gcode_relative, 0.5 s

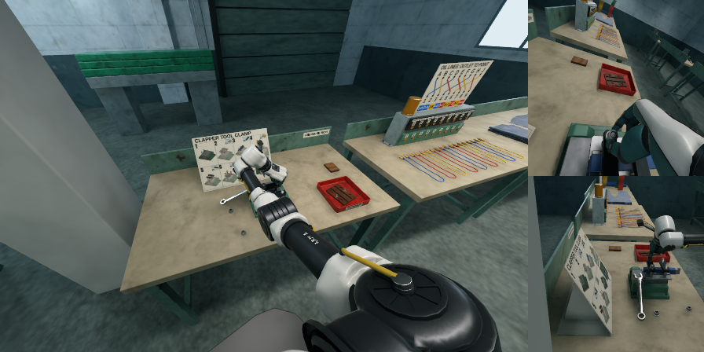R 570 -447 993, 19 -15 -97, -59 -81 1, 6, tips 16 32 124, 15 62 126, 7 45 62, -10 43 56, -22 42 51. Base. Camera 63 -49 1568, 65 -41 -65, -53 -85 0

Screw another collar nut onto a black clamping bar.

G91 G1 X-1.0 Y-1.3 Z0.3 A1.0 B1.2 C42.5 S15.9
M100 (thumb) -1.7 -9.7 1.0
M100 (index) -1.4 11.9 0.3
M100 (middle) 0.0 -1.0 7.2
M100 (ring) 0.4 -1.6 6.5
M100 (little) 0.6 -2.0 5.0
